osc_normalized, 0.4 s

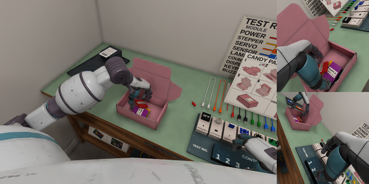R 598 -90 965, 17 13 -98, 58 79 21, 60, tips 21 18 153, 30 98 155, 5 98 154. L 578 391 918, -10 1 -100, -98 16 10, 75, tips 21 -15 153, 29 -118 155, 6 -103 154. Base. Camera 167 28 1558, 51 46 -72, 68 -74 1

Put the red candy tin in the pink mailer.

[0.000, 0.000, 0.000, 0.000, 0.000, 0.000, -0.01, 0.000, 0.000, 0.000, 0.000, 0.000, 0.000, 0.000, 0.000, 0.000, 0.077, -0.001, 0.001, -0.002, 0.180, -0.434, -0.10, 0.000, 0.000, 0.000, 0.003, 0.083, -0.003, 0.003, 0.010, 0.000, 0.000, 0.000, 0.000]
